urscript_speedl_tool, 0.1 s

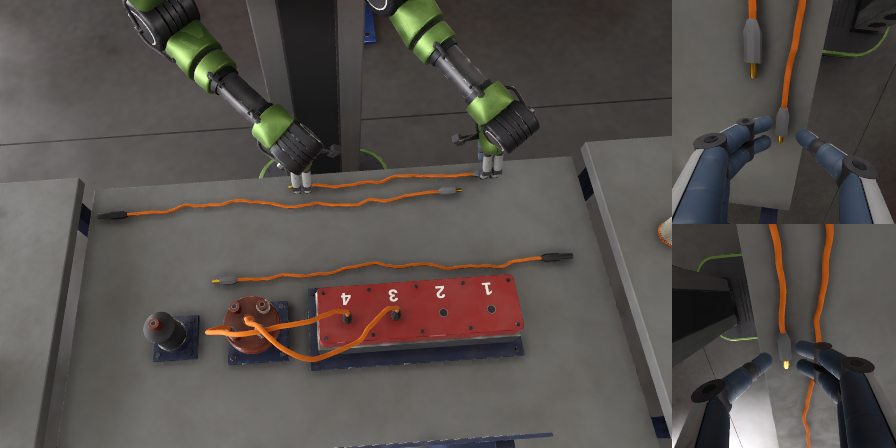R -103 995 560, -3 100 -2, 7 -2 -100, 25, tips 0 -22 146, 12 21 146, -12 21 147. L 313 994 591, 9 99 -5, -7 6 100, 25, tips 0 22 145, 12 -21 146, -12 -21 146. Base. Camera 1040, -2 91 41, 100 3 0

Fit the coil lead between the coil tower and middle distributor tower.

speedl(in_tool([0.002, -0.002, 0.073, 0.00, 0.00, 0.00]), a=5) # right
rq_move(204) # right
set_thumb([0.000, 0.000, 0.000]) # right
set_index([0.000, 0.000, 0.000]) # right
set_middle([0.000, 0.000, 0.000]) # right
speedl(in_tool([0.012, 0.000, 0.071, -0.01, -0.01, -0.04]), a=5) # left
rq_move(205) # left
set_thumb([0.000, 0.000, 0.000]) # left
set_index([0.000, 0.000, 0.000]) # left
set_middle([0.000, 0.000, 0.000]) # left
set_base([0.000, 0.000, 0.00])
